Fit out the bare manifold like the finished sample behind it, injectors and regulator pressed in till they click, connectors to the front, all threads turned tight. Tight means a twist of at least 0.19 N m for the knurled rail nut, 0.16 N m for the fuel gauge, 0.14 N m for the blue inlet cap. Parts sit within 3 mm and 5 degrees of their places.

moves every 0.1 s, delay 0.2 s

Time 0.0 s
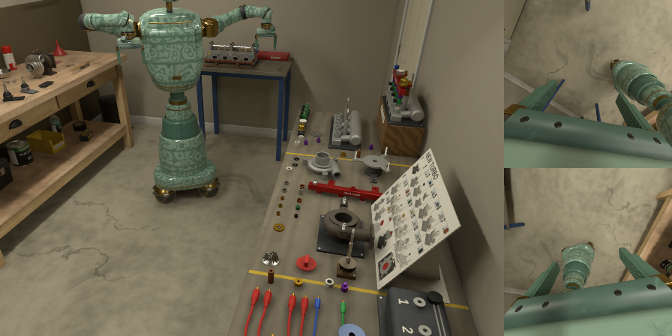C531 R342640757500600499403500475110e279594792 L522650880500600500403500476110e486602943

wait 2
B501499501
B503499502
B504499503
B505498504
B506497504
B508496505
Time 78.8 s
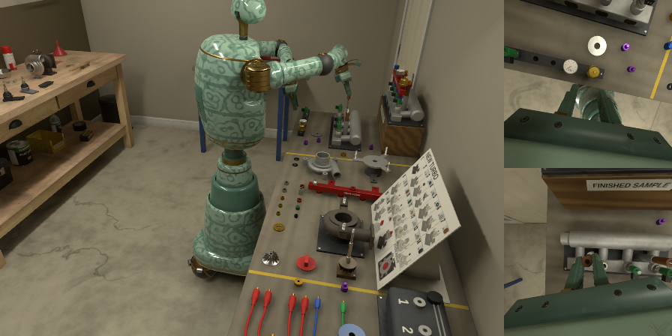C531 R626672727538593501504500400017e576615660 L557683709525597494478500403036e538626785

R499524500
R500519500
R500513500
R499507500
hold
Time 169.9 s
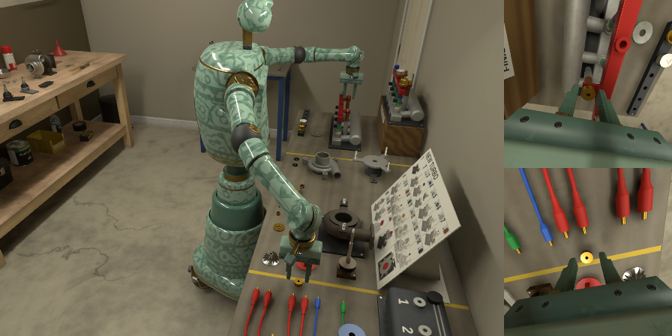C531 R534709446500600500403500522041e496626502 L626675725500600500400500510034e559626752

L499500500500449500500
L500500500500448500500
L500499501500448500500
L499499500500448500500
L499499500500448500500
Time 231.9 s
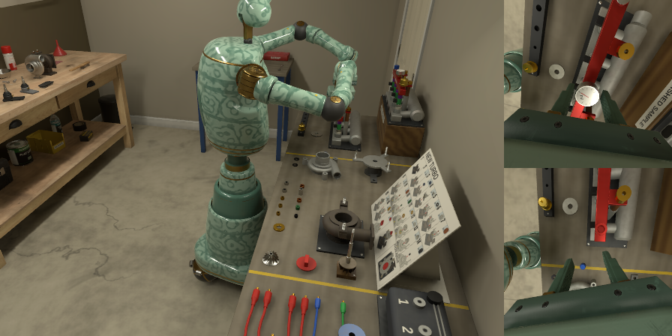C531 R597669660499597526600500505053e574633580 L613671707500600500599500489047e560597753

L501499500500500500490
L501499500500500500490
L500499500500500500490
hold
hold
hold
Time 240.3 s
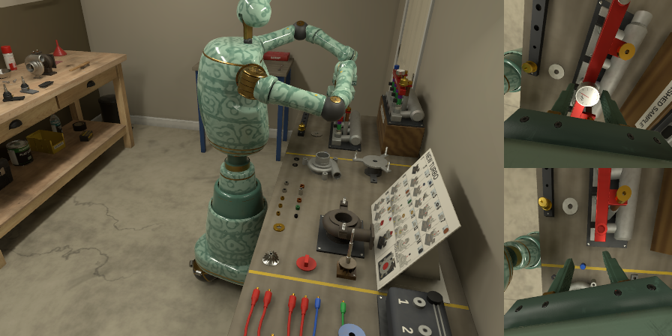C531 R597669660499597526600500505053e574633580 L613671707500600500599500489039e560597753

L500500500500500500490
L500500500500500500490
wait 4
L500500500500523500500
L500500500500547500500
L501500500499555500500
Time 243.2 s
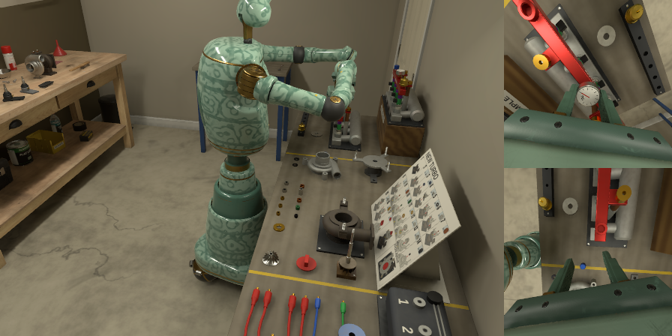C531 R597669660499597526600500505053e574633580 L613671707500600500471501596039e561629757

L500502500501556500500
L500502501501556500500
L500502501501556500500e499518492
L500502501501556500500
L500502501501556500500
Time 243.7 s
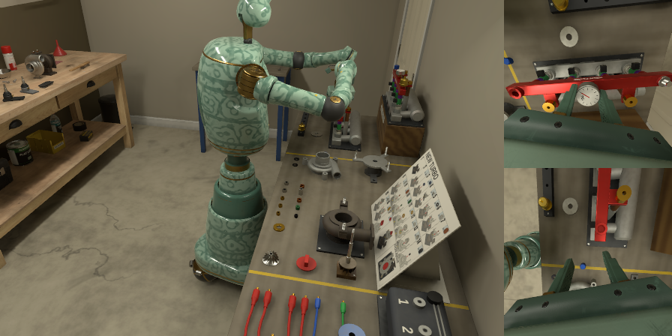C531 R597669660499597526600500505053e574633580 L613671707500600499568501573039e561637754

L500503501500556500500
L500503501500552500500
L500503502501533500500
L501503502500512500500
hold
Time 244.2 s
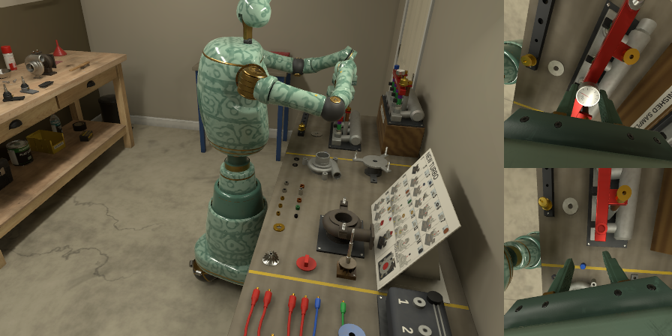C531 R597669660499597526600500505053e574633580 L613672707500600499600500492039e560643750

hold
L501503502501500500510
hold
hold
hold
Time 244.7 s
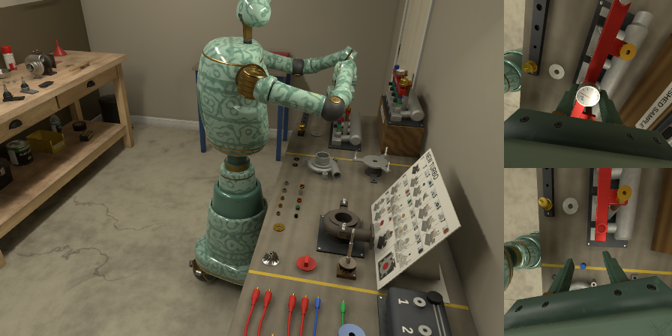C531 R597669660499597526600500505053e574633580 L613672707499600500600501490049e560643750

L498499499500497499500
L499499499500478499500e500498503
L500499500500459500500
L500499500500450500500
L499499500500448500500
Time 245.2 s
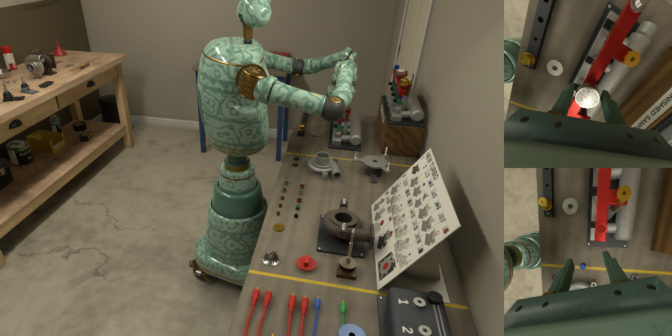C531 R597669660499597526600500505053e574633580 L613672707500600500598500522049e560641751

L499499500499448499500
L500499500500449499500e500490506
L500499500500449500500
L499499500500452500500
L499499500500470500500
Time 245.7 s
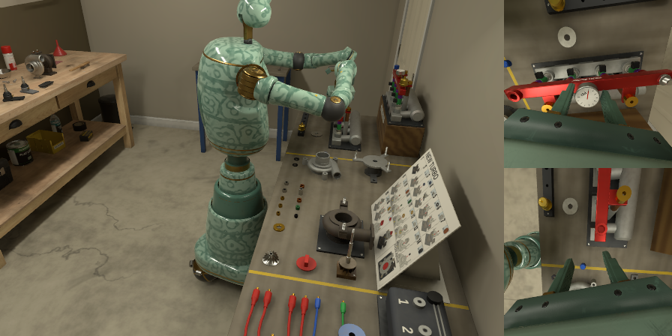C531 R597669660499597526600500505053e574633580 L613672707500600500536500593049e561634755

L499499499499489500500
hold
L500499500500500500460
L500499500500501500460
L500499501500501500461
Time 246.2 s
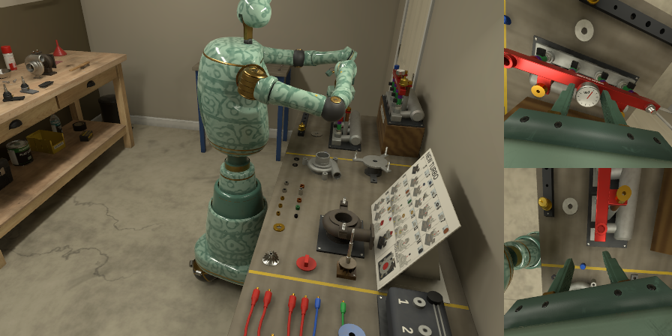C531 R597669660499597526600500505053e574633580 L613672707500600500510500600039e561632756

hold
L499499501500502500500
L499500501500516500500
L499500501500531500500
L500500501500537500500
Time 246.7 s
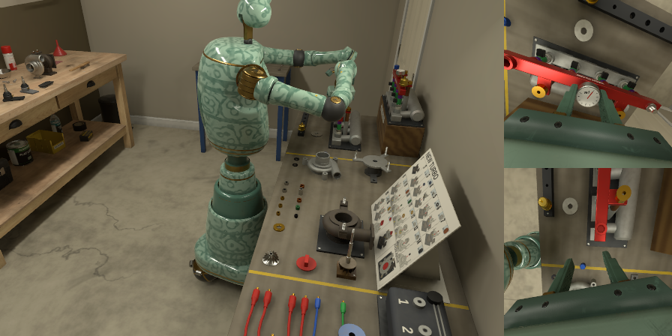C531 R597669660499597526600500505053e574633580 L613672707500600500520500598039e561633756

L500500501500535500500
L500500501500522500500
L500500501500509500500
hold
hold
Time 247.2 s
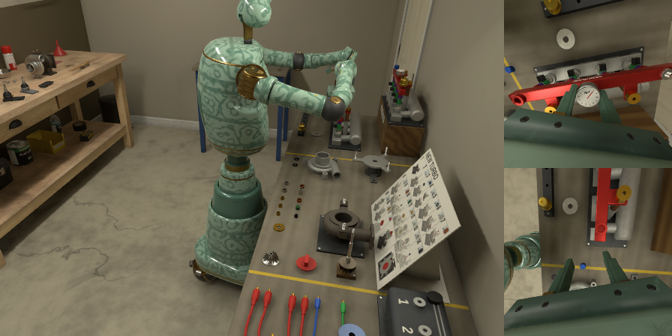C531 R597669660499597526600500505053e574633580 L613672707500600500561501580039e561636754

L499500502500502500514
hold
hold
hold
R499500501 L500497499
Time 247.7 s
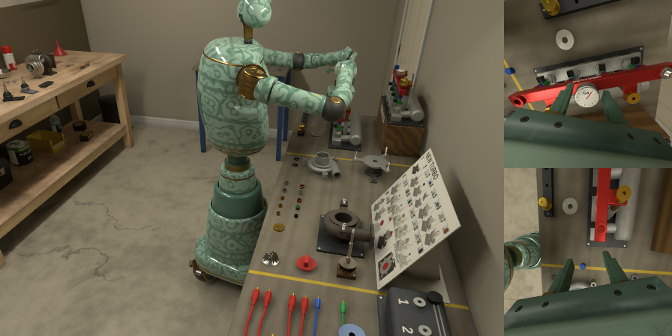C531 R597669660499597526600500505053e574633580 L613672707500600499562501579053e561636755

R495500507499500500500 L500487500
R489501515497499500500 L501476503500500500487
R482509525496498500500 L506471515
R477518532495498499500 L511471527
R475522535494498499500 L514473533
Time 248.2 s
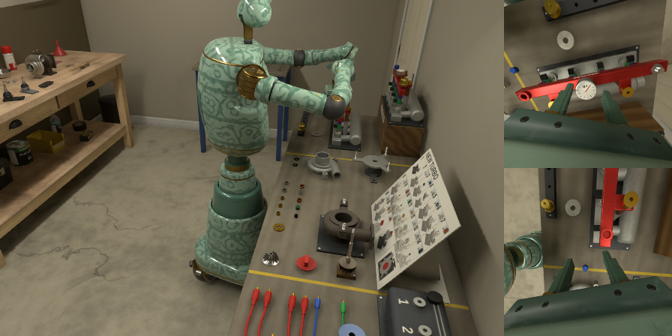C531 R593670666498597522600500506053e576633586 L615664710500600500562500578040e562630756

R474522535494498499500 L515476533
R475522535494498500500 L512484527e499485504
R475521535495498500500 L508492518
R475521535495498499500 L504498509
R475522534494498499500
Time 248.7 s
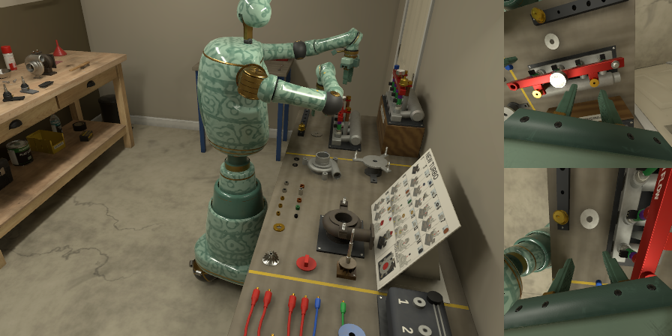C531 R579683686498599511600501510053e577637608 L622654725499600499562501578040e561621758

R475522534494498499500
R476521533495498499500 L499499500
R481519526497499499500
R487516516498499499500
R494510507
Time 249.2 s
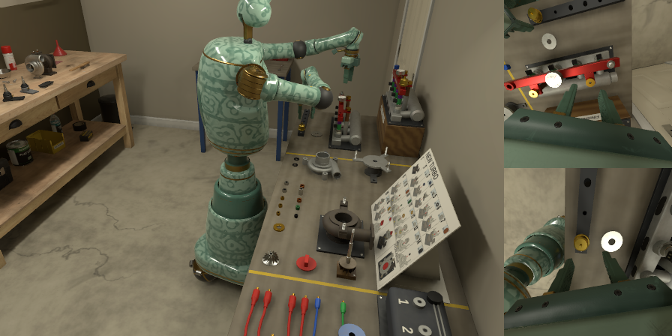C531 R567695703500600501599500513053e571641630 L622654726500600499562501578040e561622759

hold
hold
hold
R499509500
R499520499
R499524499
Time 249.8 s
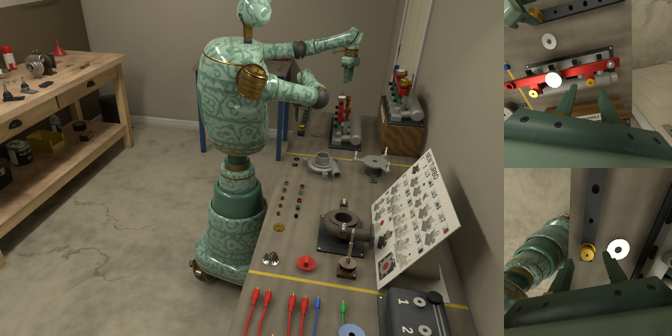C531 R566698705500600500599500514053e569643633 L622654726500600499562501578040e561622759

R500520499
R499512499
hold
hold
R500499500
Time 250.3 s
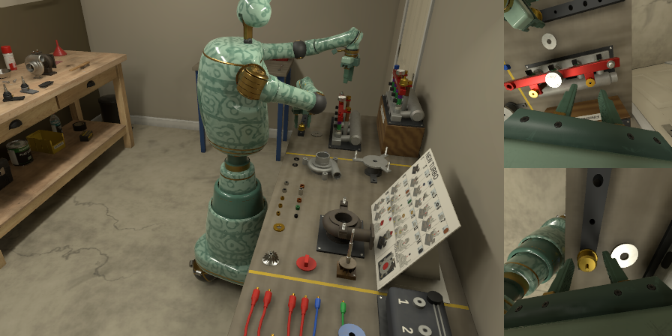C531 R565708705500600500599500513053e567648633 L622654726500600499562501578040e561622759

R500499500500500500460
R500500500500500500460
R499500500500500500460
R500500500500500500490
R501492499500500500490
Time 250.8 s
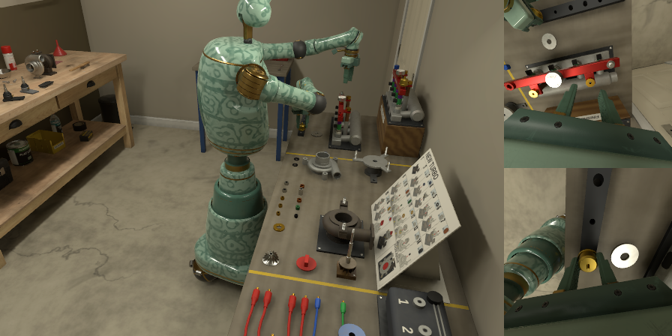C531 R565708705500600500599500513032e567648633 L622654726500600499562501578040e561622759

R504479496500500500490
R513469490
R523466481
R530464475
R532464474
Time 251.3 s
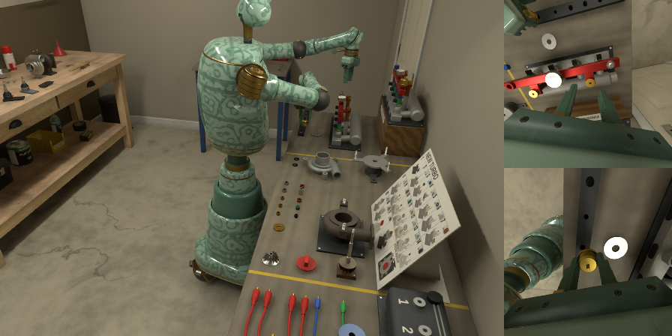C531 R571696700500600500599500513032e572640628 L622654726500600499562501578040e561622759

R532464475
R531464475
R531464474
R531464474
R532464474e504478482
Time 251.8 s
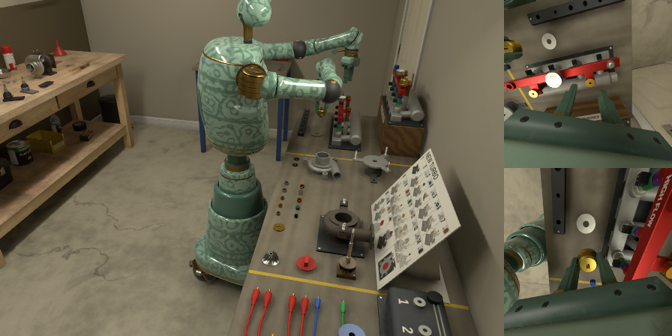C531 R588677686500600500599500514032e578626615 L622654726500600499562501578040e561622759

R532464475e502478483
R528471478
R522481482
R513490489
R505496495
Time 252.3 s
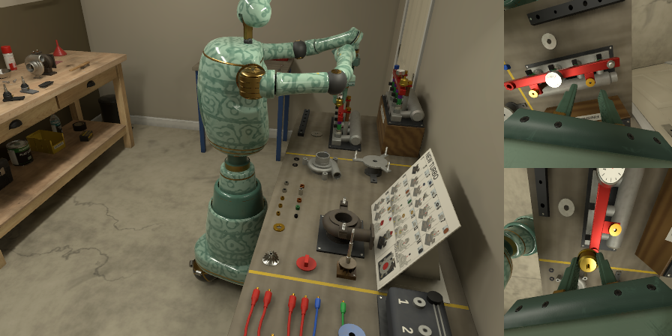C531 R604661674500600500599500514032e579615606 L622654725500600500562501578040e561622759

hold
hold
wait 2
R499508501
R499516502
R499517501
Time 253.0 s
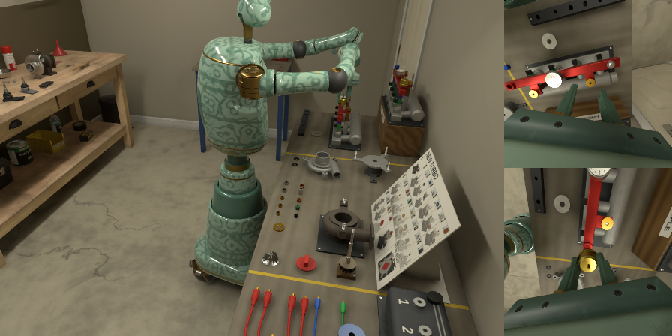C531 R606660673500600500599500514032e579615606 L622654725500600499562501578040e561622759

R499516500
R500515500
R499514500
R499514500
R500515500
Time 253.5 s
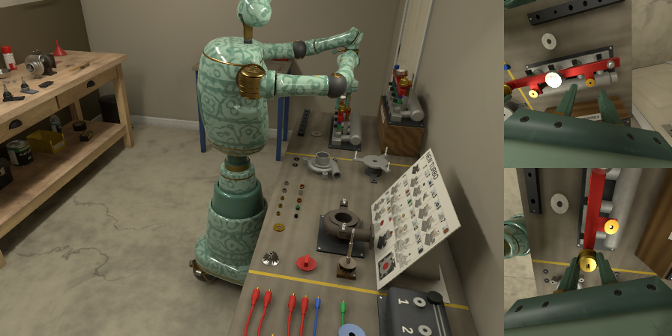C531 R605670673500600500599500514032e579621606 L622654725500600500562501578040e561622759

R500516500500500501500
R500515500
R500510500
R500504500
R500500500
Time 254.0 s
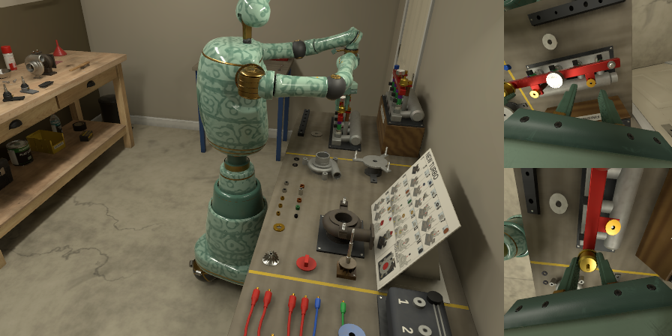C531 R605670673501600500599499513032e579621606 L621654725500600500562500578040e561622759

R500496500
R500495501
hold
hold
hold
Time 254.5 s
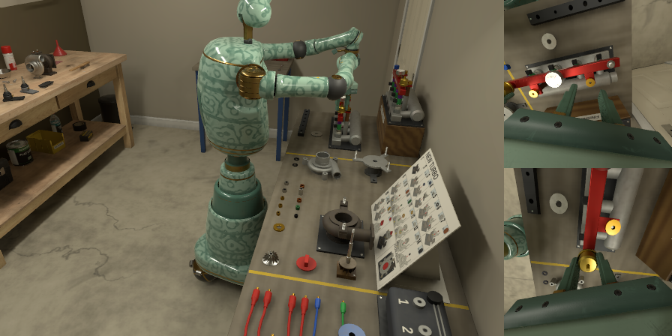C531 R605670673500600500599500513032e579621605 L622654725500600500562500578040e561622759

R500495500500500501518
hold
hold
R499499500
R499498499 L500497499
R499490494 L499485499
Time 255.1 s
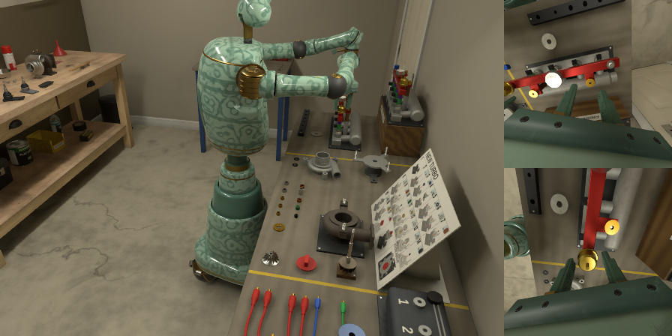C531 R605669673500600500599500513050e579621606 L622654726500600499562501578040e561622759

R498482485 L496476495501497499500
R495482470 L485486481501486499500
R492486456 L474503468500475500500
R492489449 L470515462500470501500
R492489448 L469518461500470501500
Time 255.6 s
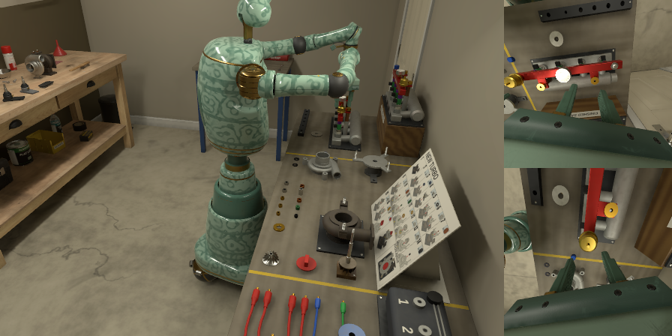C531 R604662661500600500599500513050e578617593 L616649718501600500546499589040e560616760

R492489449 L469519460499470500500
R491489450 L470520460499469500500
R491489449 L472520459499469501500
R492489449 L475519457500469501500
R492489449 L479519456500469500500
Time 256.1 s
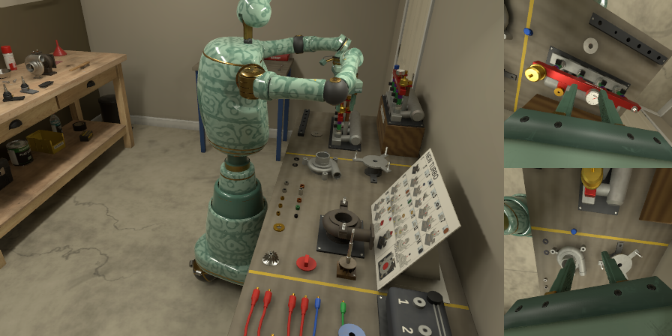C531 R600656633500600500599500513050e570613568 L600659697500600500490500599040e561615758

R493490451 L481520455499469500500
R494495460 L484520454499469500500
R495500473 L487519454500469500500
R497502486 L490518453500470500500
L492519453499470500500
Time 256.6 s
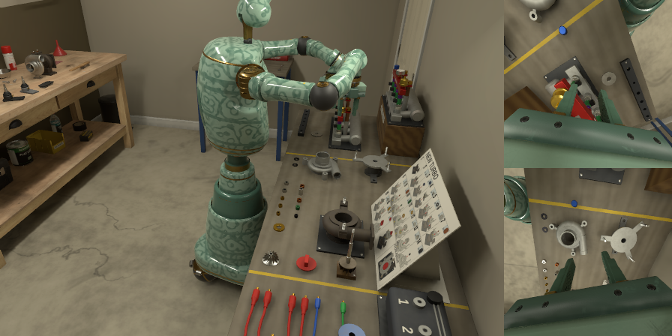C531 R596653611500600500599500514050e558611551 L591670672500600501436499577040e567613741

L494523455499471500500
L494528458499473500500
L495534463500477499500
L496540470500482499500
L497546478499487500500
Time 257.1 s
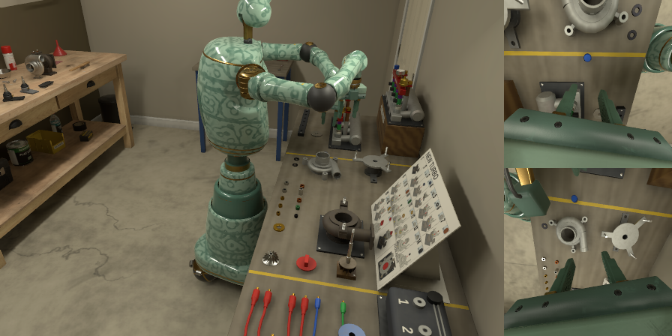C531 R596653610500600500599500513050e557611550 L587684649499600501406499535040e569618718

L498548487499491500500
L499542495
L499532499
L499517500
L500505501
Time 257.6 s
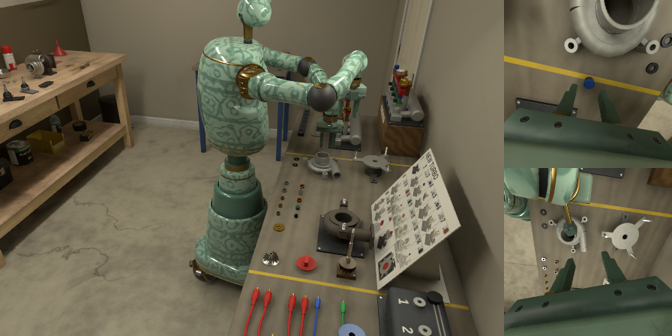C531 R596653610500600500599500513050e557611550 L586707642499600500402499522040e566632709

hold
hold
L499506500
L498513500
L498515500
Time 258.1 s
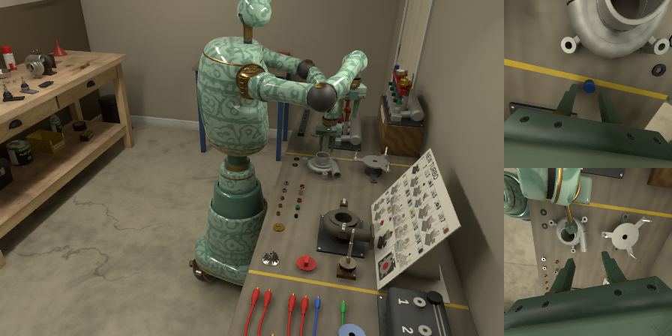C531 R596653610500600500599500513050e557611550 L586709642499600500402499522040e565634709

L498514501
L499508501
L499502500500499499460
hold
L500499500500500500500
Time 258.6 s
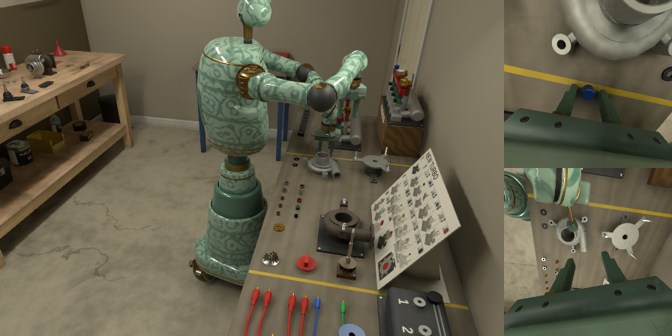C531 R596653610500600500599500513050e557611550 L585715642500600500402500521035e564638708

hold
L500498501500499500500
L500488504500492500500
L501476508500482500500
L503466514500471500500
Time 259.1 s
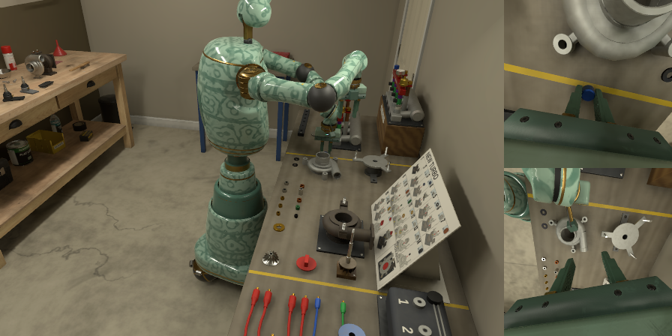C531 R596653610500600500599500513050e557611550 L586713643500600500401500516022e565636709

L504461518500462500500
L504459520500457501500
L503459521500456501500
L504458522500456501500e501456519
L505459523500457501500
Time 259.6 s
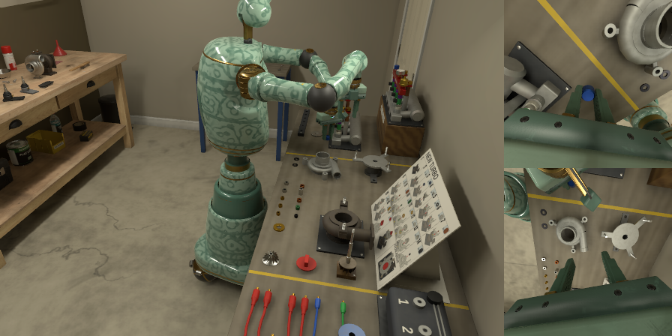C531 R596653610500600500599500513050e557611550 L588693652500600499414500449022e569618720

L506461528500458501500
L508464534501459501500
L511468539501463501500
L513474543500468500500
L514481546500473500500
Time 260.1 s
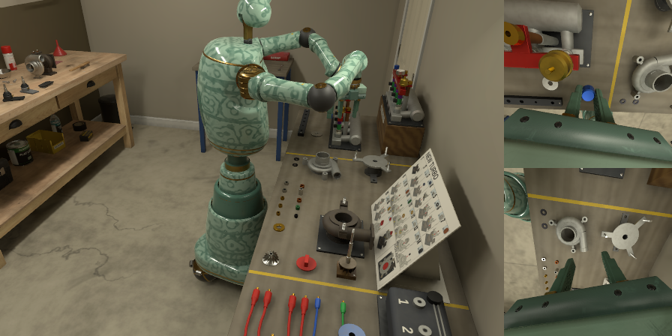C531 R596653610500600500599500513050e557612550 L592673668500600500473500404022e566597733

L514485548500477501500
L514486548501479501500
L515487547501479500500
L516489548501476500500
L516490548500473500500
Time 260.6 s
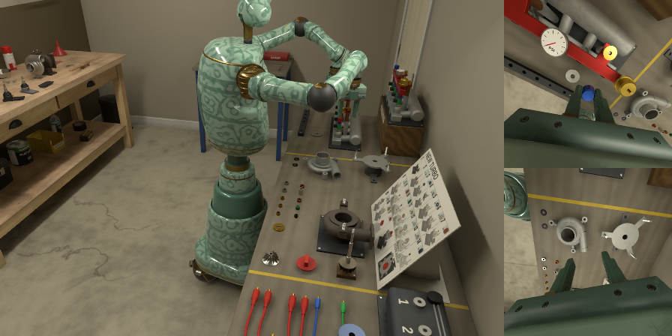C531 R596653610500600500599500513050e557612550 L600664694500600500518500402022e559590751

L516493547500467500500
L517495545501461500500e491502518
L517498542501458500500e495509516
L517500538501457500500e496513515
L516502535501457500500e498509509
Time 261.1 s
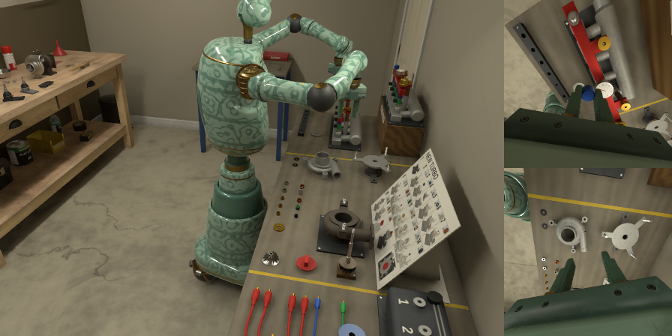C531 R596653610500600500599500513050e557612550 L610661719500600500575500434022e553591763

L515502533501458500500e498504505
L514503532500457500500e500502502
L514503531500458499500e500504503
L512502526501465499500e500506503
L509501520501475500500
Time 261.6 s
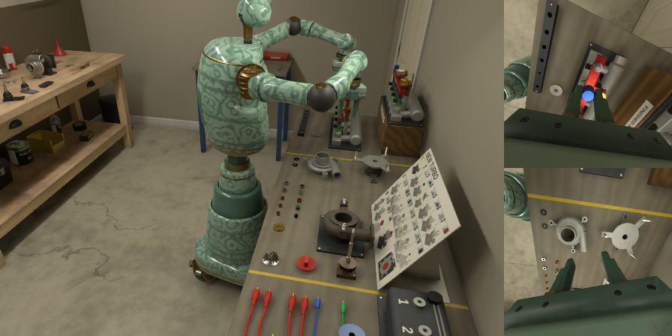C531 R596653610500600500599500513050e557612550 L619662737500600499600500509022e553594766

L505500510500486500500
hold
hold
hold
hold
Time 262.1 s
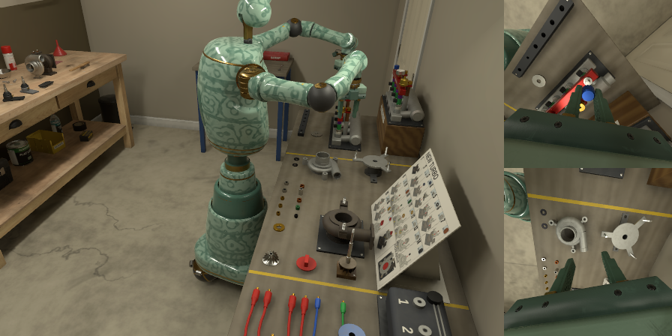C531 R596653610500600500599500513050e557611550 L621663742500600500594500533022e553595766

hold
L499508500
L499517501
L500518501
L500515500
L499513500
L499512500
